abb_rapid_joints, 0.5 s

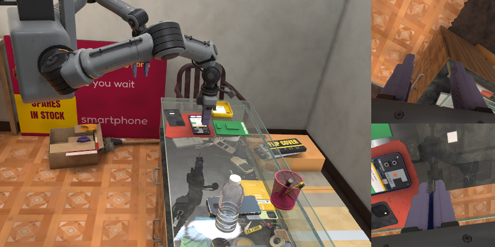R joints 121 30 -136 87 -63 28 -17, 564 -276 1061, 0 -1 -100, -34 -94 1, 9. L joints 122 41 -127 109 -69 18 63, 474 253 1061, 0 -1 -100, 100 0 0, 50. Torso joints 460. Base. Camera -88 -1272 1723, 43 75 -50, 89 -44 9
T_ROB_R: MoveAbsJ [121.2,30.1,-136.0,86.8,-62.7,28.0,-17.4], vmax, fine, tool0;
T_ROB_R: g_MoveTo 9.0;
T_ROB_L: MoveAbsJ [122.2,41.4,-126.6,108.9,-68.9,18.0,63.3], vmax, fine, tool0;
T_ROB_L: g_MoveTo 50.1;
Set_torso [459.5];
Set_base [0.0,0.0,0.0];

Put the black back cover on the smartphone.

T_ROB_R: MoveAbsJ [118.8,22.0,-135.0,81.0,-61.0,31.1,-18.6], vmax, fine, tool0;
T_ROB_R: g_MoveTo 0.0;
Set_base [2.3,2.2,-5.1];
